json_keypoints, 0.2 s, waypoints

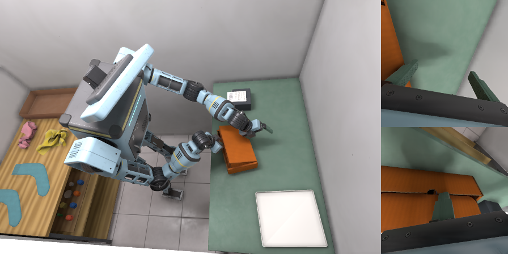R 491 33 91, 32 34 -88, -72 69 0, 0. L 700 110 105, 59 9 -80, 79 13 60, 108. Base. Camera 652 -474 1229, -26 45 -85, 96 20 -19
{"right": {"points": [452.0, -7.7, 196.8, 497.9, 26.3, 90.8, 483.4, 40.1, 90.8]}, "left": {"points": [628.9, 98.6, 201.2, 750.3, 118.4, 143.2, 648.9, 101.3, 66.7]}, "base": [0.0, 0.0, 0.000]}

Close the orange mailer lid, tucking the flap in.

{"right": {"points": [447.7, -9.2, 190.7, 493.7, 24.8, 84.8, 479.2, 38.6, 84.8]}, "left": {"points": [628.5, 98.2, 199.3, 750.2, 118.1, 141.4, 648.3, 101.0, 64.6]}}
